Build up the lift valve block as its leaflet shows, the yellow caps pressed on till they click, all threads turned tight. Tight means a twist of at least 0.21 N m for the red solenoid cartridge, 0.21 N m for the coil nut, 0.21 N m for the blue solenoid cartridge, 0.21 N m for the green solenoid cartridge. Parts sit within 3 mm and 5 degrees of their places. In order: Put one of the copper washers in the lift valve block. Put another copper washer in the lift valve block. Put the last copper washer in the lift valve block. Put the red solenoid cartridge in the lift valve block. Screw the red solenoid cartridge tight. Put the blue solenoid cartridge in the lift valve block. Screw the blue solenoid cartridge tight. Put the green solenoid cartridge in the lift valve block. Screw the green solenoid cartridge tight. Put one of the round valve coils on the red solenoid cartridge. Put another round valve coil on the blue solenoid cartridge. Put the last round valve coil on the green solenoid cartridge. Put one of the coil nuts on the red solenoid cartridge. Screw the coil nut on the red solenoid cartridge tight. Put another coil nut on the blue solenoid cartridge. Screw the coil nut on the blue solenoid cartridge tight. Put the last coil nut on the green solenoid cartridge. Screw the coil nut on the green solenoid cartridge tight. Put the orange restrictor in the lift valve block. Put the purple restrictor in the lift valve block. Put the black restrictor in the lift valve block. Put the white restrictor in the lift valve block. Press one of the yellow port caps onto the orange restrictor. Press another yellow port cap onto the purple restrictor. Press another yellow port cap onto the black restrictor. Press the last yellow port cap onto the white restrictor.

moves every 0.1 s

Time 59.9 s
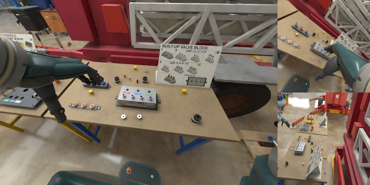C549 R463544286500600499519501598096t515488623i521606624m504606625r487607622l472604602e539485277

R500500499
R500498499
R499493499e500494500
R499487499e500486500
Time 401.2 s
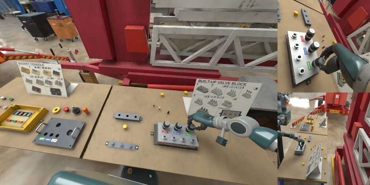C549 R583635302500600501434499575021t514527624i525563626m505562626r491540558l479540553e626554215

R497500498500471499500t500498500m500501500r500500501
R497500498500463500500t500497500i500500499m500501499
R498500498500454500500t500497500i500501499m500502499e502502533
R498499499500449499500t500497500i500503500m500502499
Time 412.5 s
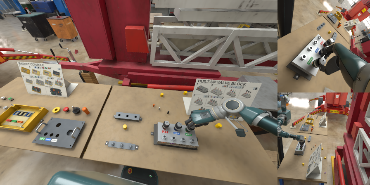C548 R582636302499600501400499492027t514524624i524567626m506566625r491541557l478542551e626557235

R499499500500446499500t501501500r500498503l500499503
R499500499499446499500t501500500r499499505l500499503e489502544
R499500499499446498500r499501504
R499500499500446498500r500501503l500500502
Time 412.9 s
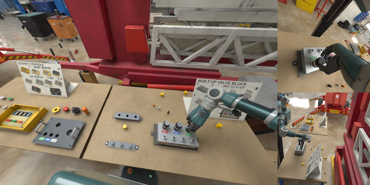C549 R582635302498600500436499423030t514525624i524570626m506569625r490540562l478540554e621557253

R499500499500446498500i499496500m500498500r500500505l501499506e486498533
R499500499500445498500t501504501i499493500m500495500
R499499500500448499500t500499501i500493500m500495500l501499503
R499500499500482499500t500498500i500493499m500495499
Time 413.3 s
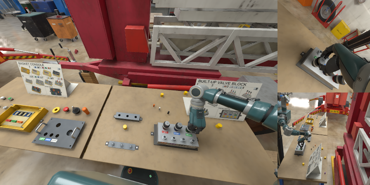C549 R582635301498600499510499400024t515526625i524565626m506565626r490540566l479539560e616557264

R499500500501524499500i500498499m500495500e504501492
R500500500501548500500m500495500
R499500500500554500500m500495500e512500474
R499500499500554500500t501506499i499496499m500498498r500500499
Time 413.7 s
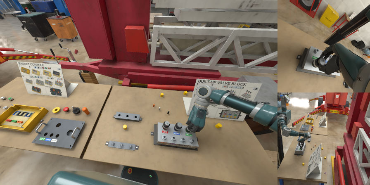C549 R582636301499600499457499410024t515523624i524563625m506562626r490540566l479539559e619558258

R498499500500554500500t501511498i499494499m500496497r500500497l500500498
R499499500501554501500t501515497i499492498m500494497
R499499499501554501500i499492498r500500497l501500497e512495454
R499499498501555501500t503513497i499491498m500494498r500500497
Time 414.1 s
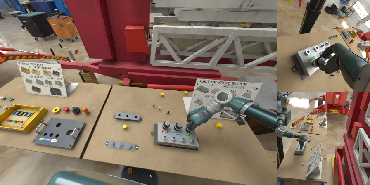C549 R582635302499600500405499468019t513527624i524562625m506561625r490540563l479539557e625557242

R499499499501555501500t504513497r500500497l501501498
R499500498500553500500r500500497l500500498
R499500498500552500500t505513497i498492497r500500497l500500498
R499499498501546500500
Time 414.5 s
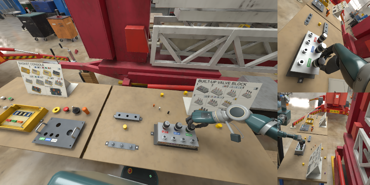C549 R582635302500600500411500545019t513527624i524561626m507561625r490540560l479539554e627555223

R499499497501537500500r500501497l500501498
R498500497501531500500
R497499497501524501500t503509498i499493498m500495498r500500499l500500499
R497499497500503500500t501502500i500498500m500499500r500499501l500499501
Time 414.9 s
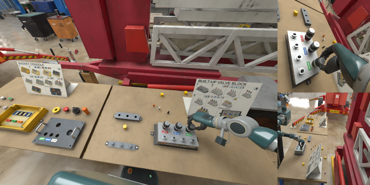C549 R583635302500600501441499581019t514527624i524562626m507561625r490541557l479540552e626554214

R497500497500482499500t500499500i500501500m500501500
R497500498500471499500t500498500i500501500m500501500r500500501
R497500498500464500500t500498500i500501500m500501500
R498500498500456500500t500497500i500501500m500502500e502502531
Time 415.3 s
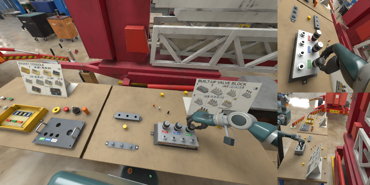C548 R582635302500600501416500554024t514526624i525565626m507564626r491540559l478539553e627555220

R498500498500450499500t500496500i499505499m500505499r500500502l501500502
R499499500500447499500t501499500m500506499r500500503l501499502
R498499500500446499500m500504499r500500504l501499502
R498499500500446499500m500501500r499501503l500500502e492502547
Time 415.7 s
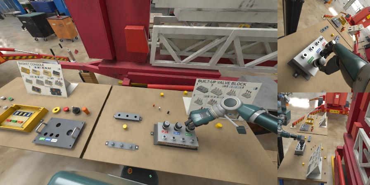C549 R582635302499600501402499481031t514523624i524569625m507570625r491540562l479538556e625557238

R498500499500446499500r499501504l500500502
R499500499499446499500r500500502
R499500499499445498500r500500502l500500502e486501540
R499500499500445498500
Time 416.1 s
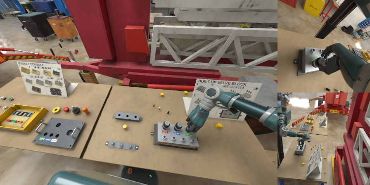C549 R582635301498600500446499416031t514524624i524569625m507570625r490540565l479539558e620558256

R499500499500446498500t501504500i500495500m500495500l500501502e487498529
R499500499500446498500
R499500500501456498500t500501500i500495500m500495500
R499500500500477499500t500498500i500495500m500495500
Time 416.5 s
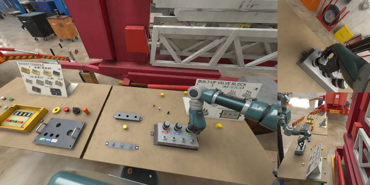C549 R582636301499600499517499402024t515526624i524565625m507565625r490540566l479539560e616557265

R500499500500493499500i500499500m500495500
Rm500495500e499498502
R499500500t500505499i499497499m500498499l500500499
Rt501511498i499494499m500496498r500500498l500500498
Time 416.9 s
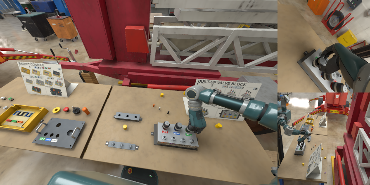C549 R582636302500600499524499403023t515525624i524564626m506562626r490540566l479539560e615557266

Rt501515497i499492498m499494497r500500497l501500497
R499500500501512500500i499492498r500500497
R499500500501533500500t501512497r500500497l501501497
R499500499500549501500t502510498r500500497e509501483
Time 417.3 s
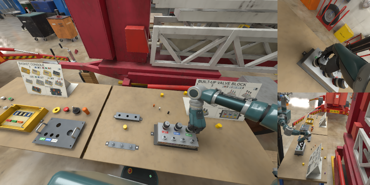C549 R583636302500600499502499400020t514528624i524563626m506561625r490540562l479540556e617558264

R498500499500554501500t503511497i499491497r500500497l500500498
R498499499500554500500r500500497l500500498
R499500499500554501500l500500498
R499500499501554501500r500501497l500501498e513500460
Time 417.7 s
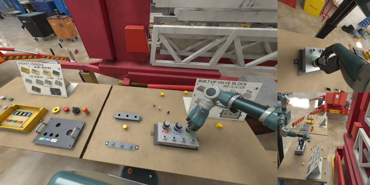C549 R582635302499600499429499429019t514528624i525563625m506561625r490540559l479540553e622558252

R499499498501554501500
R499499498501554501500
R499499498500554501500t503512497r500501499l500501499
R499499498500554501500
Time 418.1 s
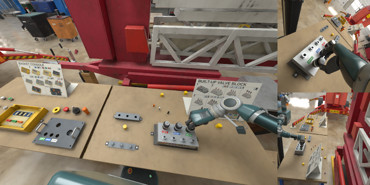C549 R582636302499600500400499501019t513528624i525562625m505561625r490541557l478541552e626557233

R498499498501553500500
R498499498501548500500t504512497i498492498r499502499
R498499498501539501500
R498499498500532501500
